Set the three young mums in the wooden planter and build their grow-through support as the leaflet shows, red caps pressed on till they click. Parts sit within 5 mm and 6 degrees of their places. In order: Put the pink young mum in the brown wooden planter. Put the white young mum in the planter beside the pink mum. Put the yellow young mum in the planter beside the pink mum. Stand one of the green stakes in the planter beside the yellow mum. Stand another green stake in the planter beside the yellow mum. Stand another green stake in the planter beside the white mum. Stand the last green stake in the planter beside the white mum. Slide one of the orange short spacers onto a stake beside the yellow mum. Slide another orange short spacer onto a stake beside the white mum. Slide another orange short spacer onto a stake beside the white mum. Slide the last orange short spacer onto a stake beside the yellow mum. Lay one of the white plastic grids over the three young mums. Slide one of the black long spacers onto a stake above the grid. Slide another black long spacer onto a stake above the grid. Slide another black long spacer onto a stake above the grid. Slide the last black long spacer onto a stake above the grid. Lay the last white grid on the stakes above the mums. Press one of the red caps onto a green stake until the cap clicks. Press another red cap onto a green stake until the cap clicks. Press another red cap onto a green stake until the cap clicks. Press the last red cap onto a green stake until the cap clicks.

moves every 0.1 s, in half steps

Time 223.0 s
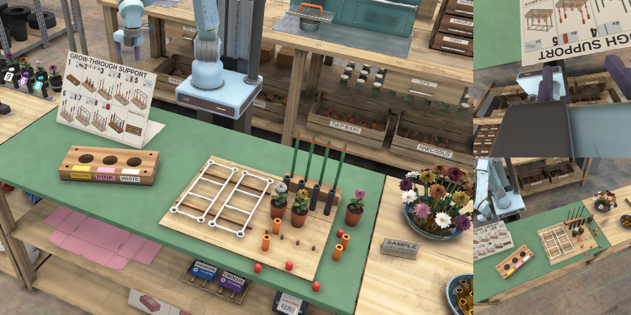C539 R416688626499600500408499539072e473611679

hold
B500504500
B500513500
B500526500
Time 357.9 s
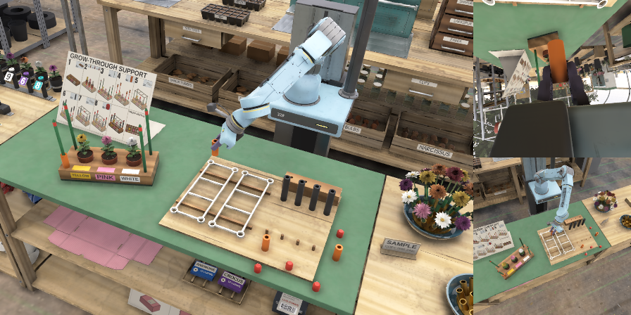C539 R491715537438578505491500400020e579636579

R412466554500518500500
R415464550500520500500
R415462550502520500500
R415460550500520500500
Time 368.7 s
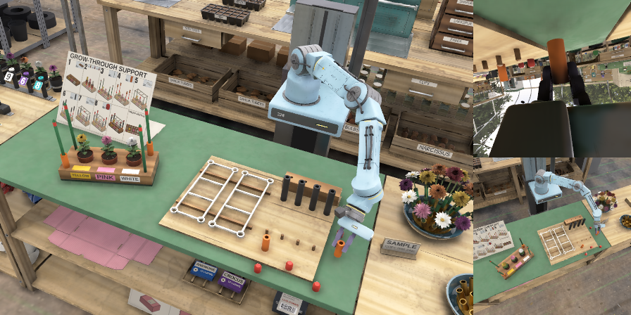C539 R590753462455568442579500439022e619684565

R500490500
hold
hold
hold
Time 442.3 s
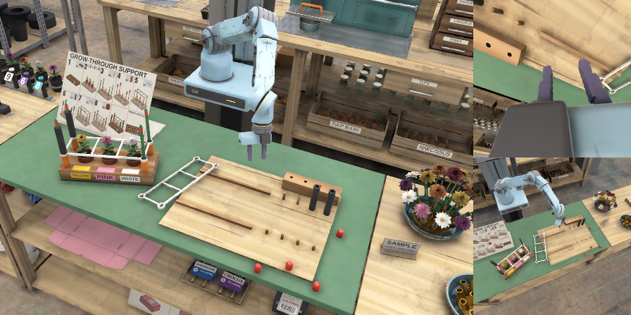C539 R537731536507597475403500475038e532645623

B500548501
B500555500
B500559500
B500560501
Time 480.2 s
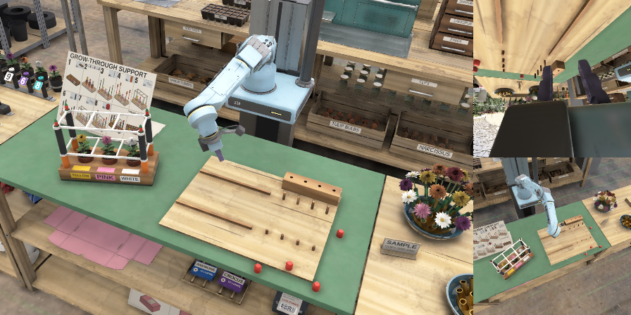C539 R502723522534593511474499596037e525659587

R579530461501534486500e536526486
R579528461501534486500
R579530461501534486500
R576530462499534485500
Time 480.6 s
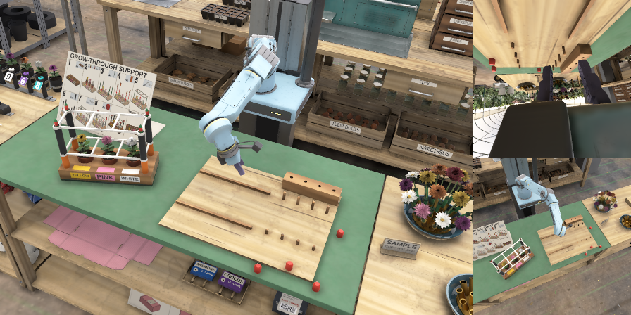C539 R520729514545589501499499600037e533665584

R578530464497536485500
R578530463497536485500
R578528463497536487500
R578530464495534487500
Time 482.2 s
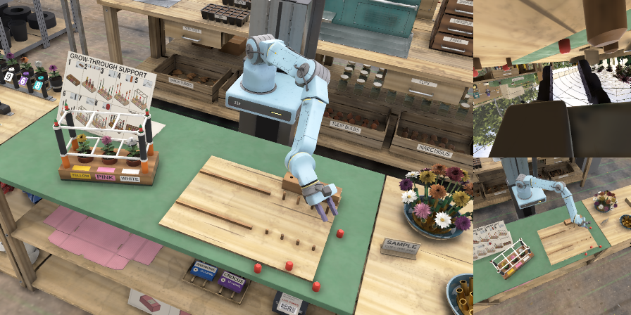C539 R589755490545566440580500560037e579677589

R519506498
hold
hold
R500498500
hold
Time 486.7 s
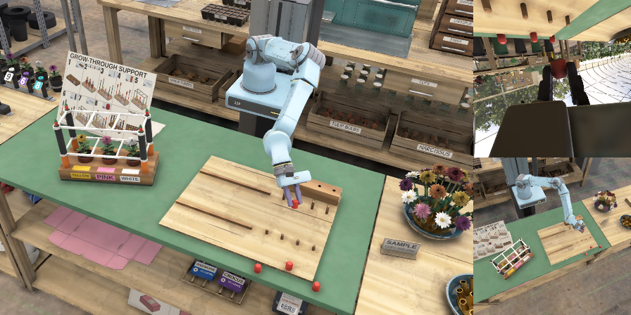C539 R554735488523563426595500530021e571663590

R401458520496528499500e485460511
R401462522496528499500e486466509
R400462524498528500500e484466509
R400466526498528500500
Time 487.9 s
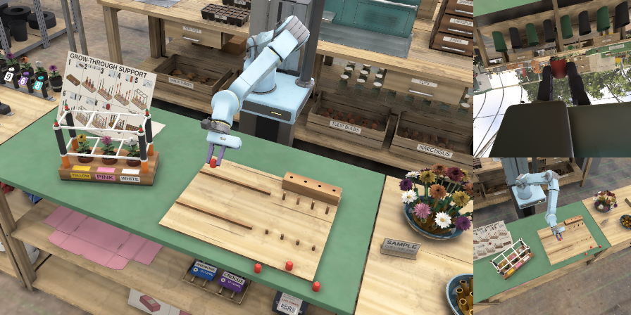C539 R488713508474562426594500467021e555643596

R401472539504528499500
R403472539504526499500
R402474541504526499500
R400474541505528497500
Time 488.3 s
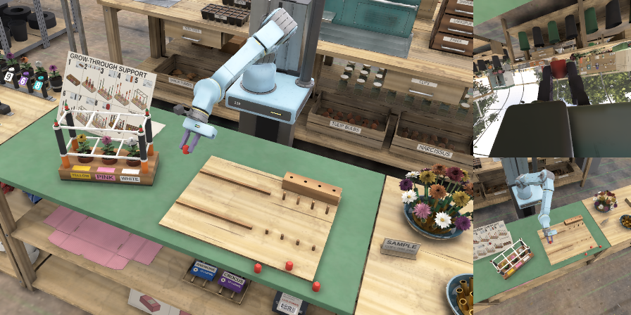C539 R467707517461564434586500449021e544637598

R400474543503528497500e458494503
R402474543502528498500
R404476544502526500500
R402476543500522500500
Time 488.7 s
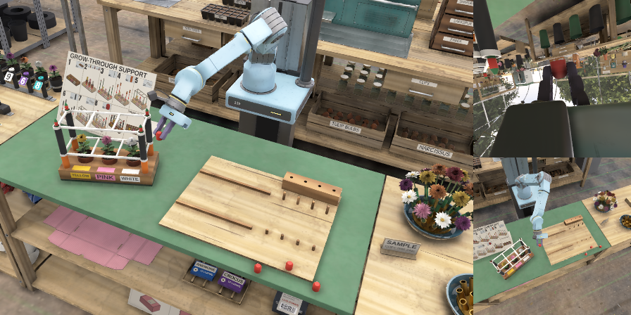C539 R445701527449566444574500433021e536637598

R401476545500516498500
R404476544500508500500
R405478546
R405478546
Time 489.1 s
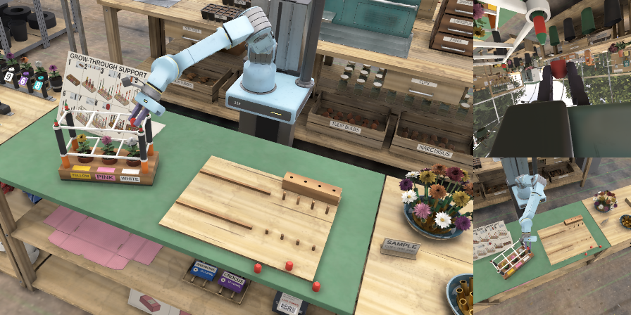C539 R424696537446566447570500429021e523638599

R405480546
R405482546
R405484548e429514515
R406486550
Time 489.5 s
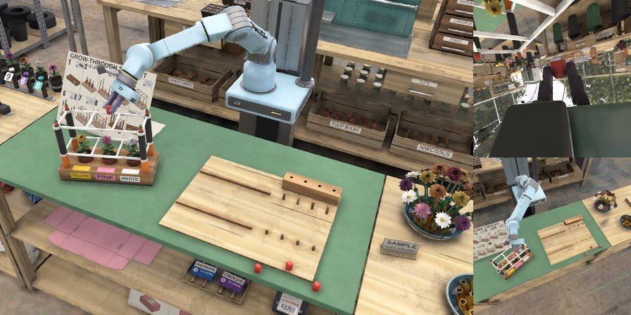C539 R403692547446566447570500429021e507639602

R410490553
R409494557
R412498560
R416506563
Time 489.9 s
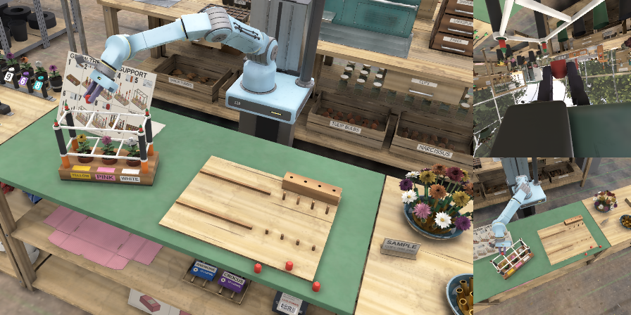C539 R384691560446566447570500429021e491643608

R419512566
R428518566
R441522560
R459516544
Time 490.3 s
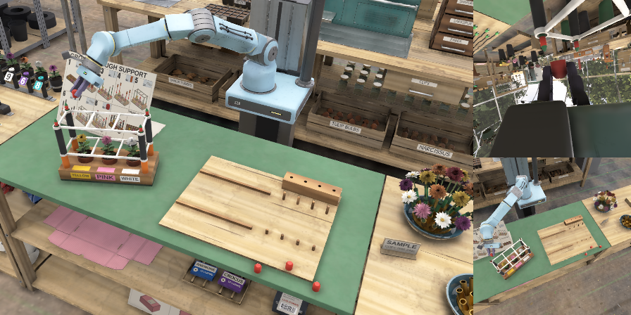C539 R370695574446566447570500429021e477647616

R475510527
R489506514500502500500
hold
hold
R500500500
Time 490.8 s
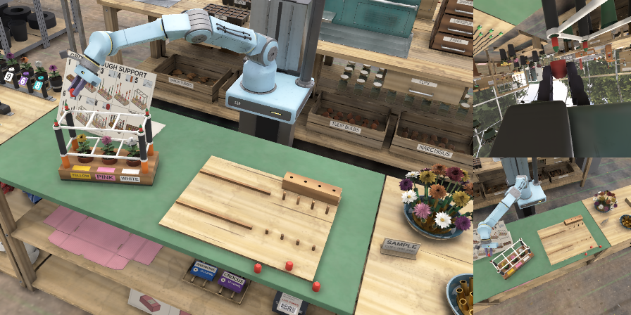C539 R367696576446566448570500428021e474649618

hold
hold
R492504492
R481508483
R472514477500498502500
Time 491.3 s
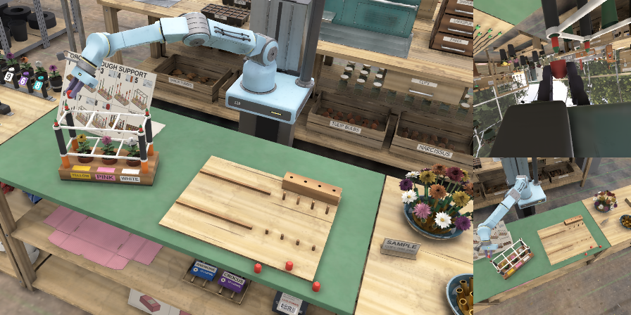C539 R365698574446566448570500428021e472652618

R470518477
R480524481498500502500
R492526492
R498524498
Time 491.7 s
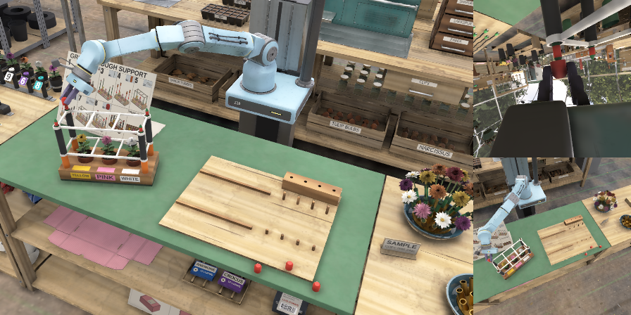C539 R361703571446565447570500429021e468659618

R498524498
R498524498
R500522500
R498522500
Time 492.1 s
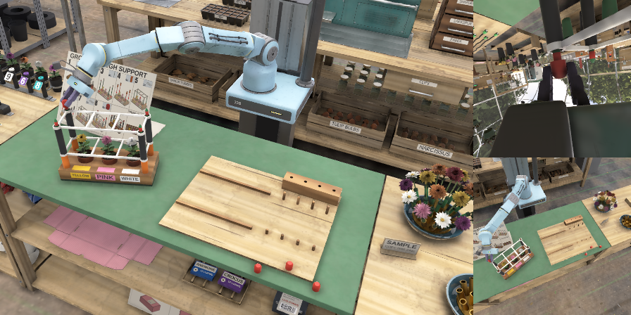C539 R361705571445564446570500429021e467660618

hold
hold
R500514498
R502508500e504506493
R502506500
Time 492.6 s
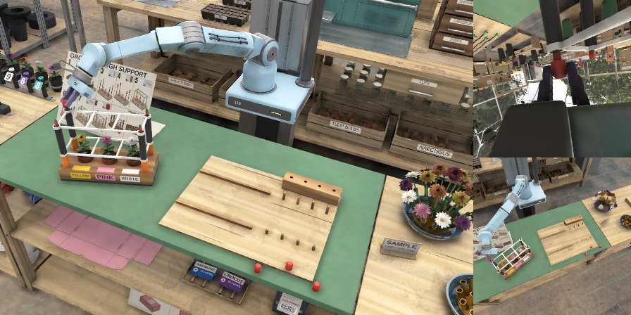C539 R361705571446565446570500429021e468660618

R500504498502500498510
R500504500502500500509
hold
R500496500500500500500
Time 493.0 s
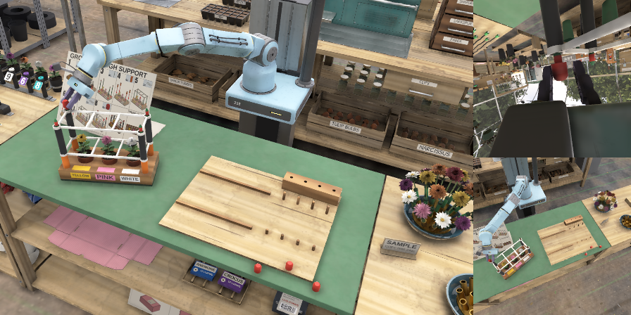C539 R361705571446565447570501429030e468661617

R500498500
R504494509
R512482519
R525466526
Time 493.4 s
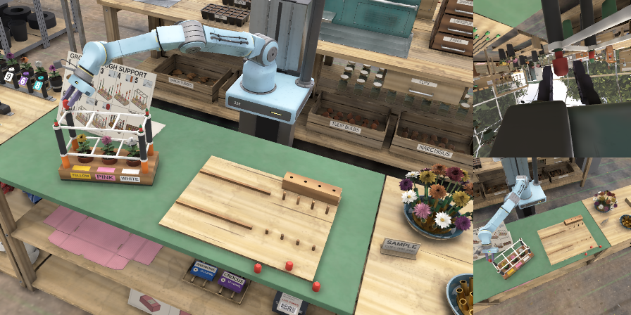C539 R363703573446565447570500429030e469658617

R537456525
R550454505500498500500
R554460478500498500507
R558470445498496502500
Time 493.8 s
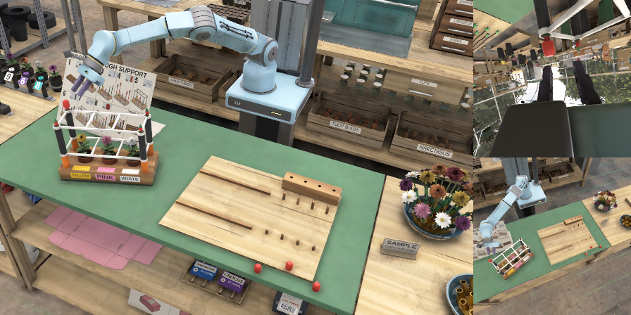C539 R372694574446565446571500429031e479645616

R561480422495492503500
R561490411495490505500
R560498407495490505500e541504464
R562504408495490505500
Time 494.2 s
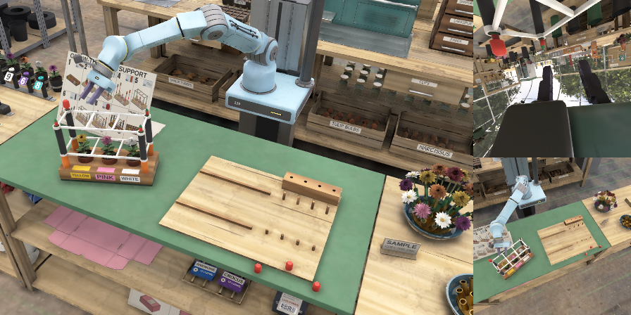C539 R385691555448561440575500434037e488643610

R562508408495490505500
R563512412495490503500
R567516413495488503500
R569518415495488505500
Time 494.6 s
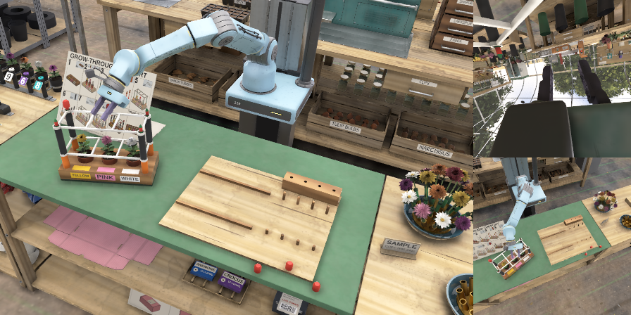C539 R400694536451557434580500441037e496645604

R568520417493488505500
R570524418493488505500
R572526418493488503500e533524471
R571526422495488503500
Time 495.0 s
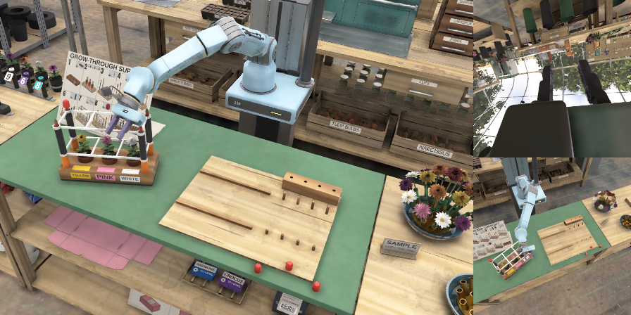C539 R415699517456553427585500448037e503649598

R573524422495488505500
R575524423493488505500
R577524423493488503500
R579526426493488503500
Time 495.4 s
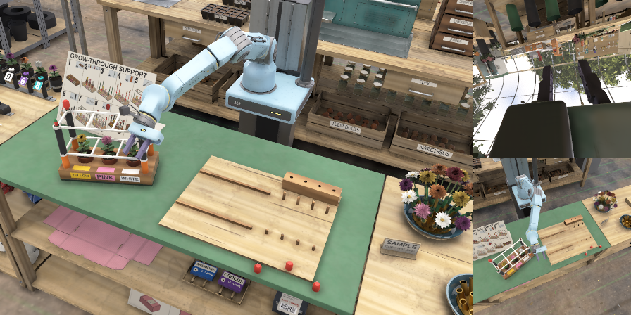C539 R431704501461548421590500456037e509654593

R578524428493488503500
R572522436494490501500e530538476
R562518444496494501500
R546514459498496502500
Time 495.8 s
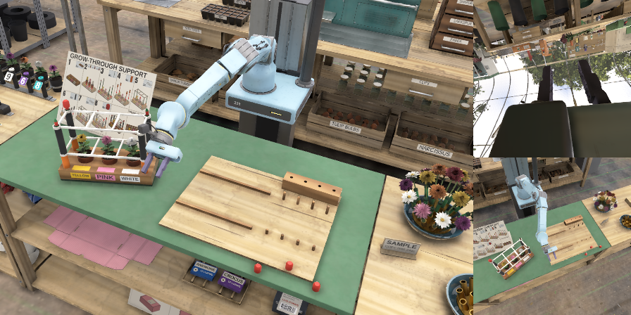C539 R447709486466544417593500462037e515662588

R528508476
R512504491
hold
hold
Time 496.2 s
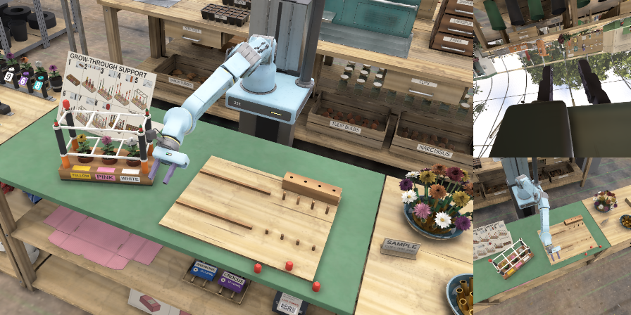C539 R451710483467544416593500463037e517664587

hold
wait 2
B500507507
B500519518
B501533530
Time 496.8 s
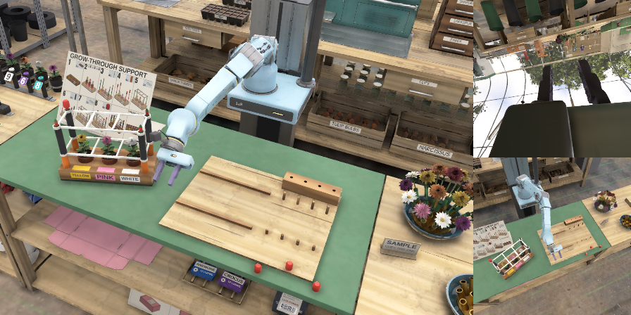C539 R458710480469544416594500465037e522664585

B502545540
B503554548
B505559552
B507559553
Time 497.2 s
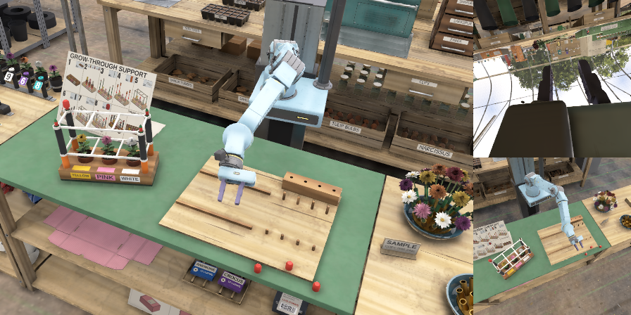C539 R509710461481544412598500478037e558664574

B509556551
B511549546
R498500500 B510539537
B507528526
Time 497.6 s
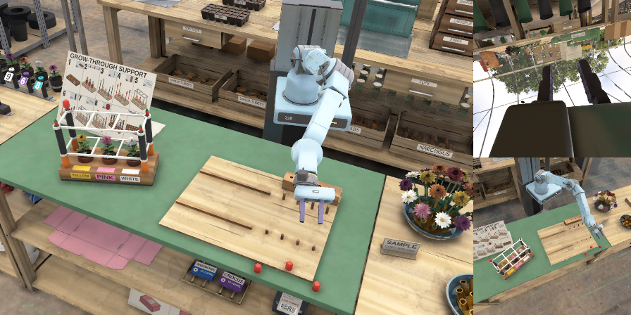C539 R561710446493544410600500492037e594664565

B504512515
hold
hold
hold
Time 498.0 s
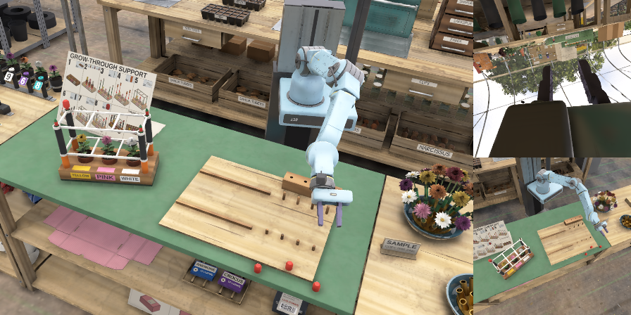C539 R569710444495544410600500494037e599664564

hold
hold
hold
hold
hold
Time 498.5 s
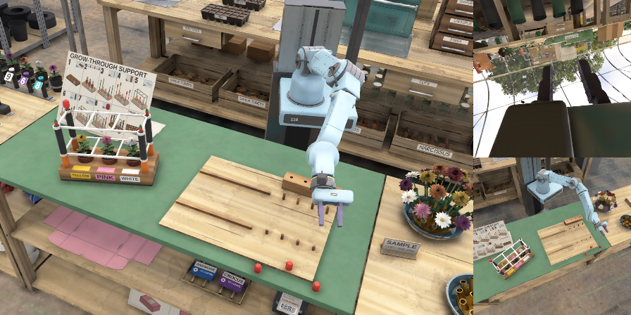C539 R570710444495544410600500495037e599664564

hold
R500506500e500506500
R500518500e500518500
R500532500e500530500
R500542500e500538500
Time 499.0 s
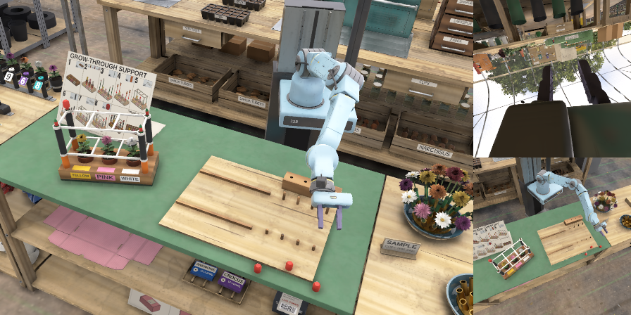C539 R570714444495544410600500495037e599667563

R500550500e500546498
R500548500e500546498
R500542500e500544500
R500542500e500542500
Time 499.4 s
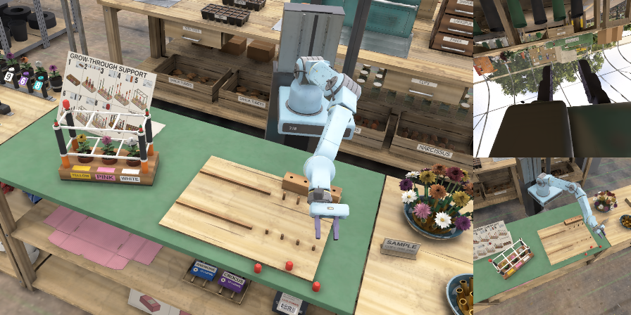C539 R570724444495544410600500495037e599677563

R500540500e500540500
R500540500e500540500
R500538500e500540500
R500542500e500542500
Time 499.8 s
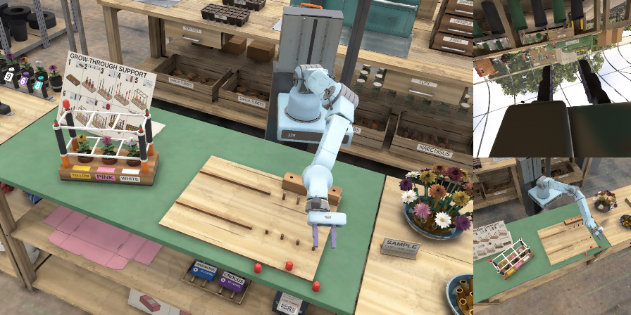C539 R570733444495544410600500495037e599686563

R500540500e500540500
R500540500e500540500
R500540500e500540500
R500542500e500542500
